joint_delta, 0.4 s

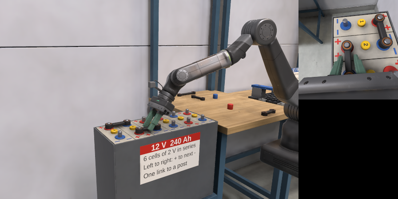R joints -71 46 64 19 36 -30, 314 672 902, 1 61 -80, 100 -2 0, 29. Torso joints 353. Base. Camera -478 1168 1236, 82 -52 -23, -53 -85 0

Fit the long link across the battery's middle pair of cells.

R501484495487519518500 B500500500
